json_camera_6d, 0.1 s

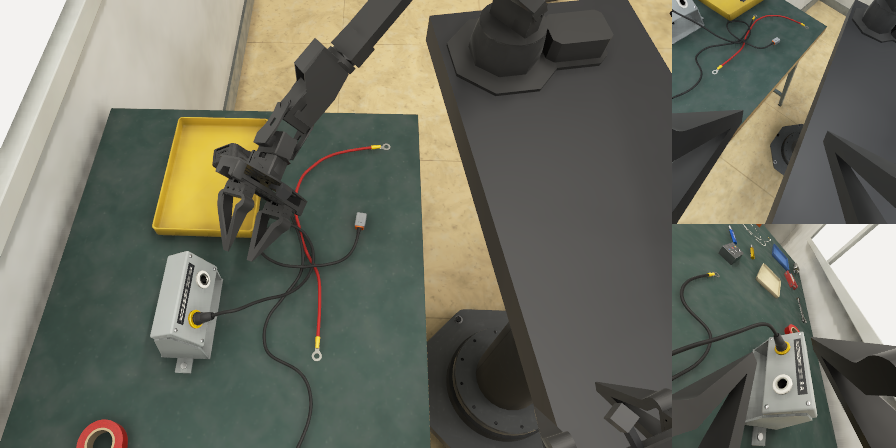R -131 32 725, -36 92 -16, -54 -34 -77, 46. L 226 174 503, -21 -20 96, 94 -31 15, 66. Camera 786, -2 -49 -87
{"right": {"position": [-0.131, 0.032, 0.725], "rotation": [0.764, 0.196, -0.615, -0.535, -0.341, -0.773], "gripper": 0.046}, "left": {"position": [0.226, 0.174, 0.503], "rotation": [-0.266, -0.929, -0.256, 0.940, -0.310, 0.146], "gripper": 0.066}}

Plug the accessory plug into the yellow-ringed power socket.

{"done": true}
